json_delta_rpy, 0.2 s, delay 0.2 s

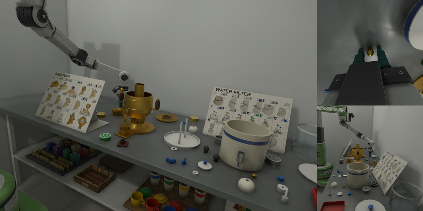R 814 -230 19, 0 0 -100, 0 -100 0, 38. Base. Camera -352 -1099 469, 86 42 -28, 46 -88 9

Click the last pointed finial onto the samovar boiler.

{"arm": {"position": {"x": 0.4, "y": 0.2, "z": 0.4}, "grip": 0.00}}
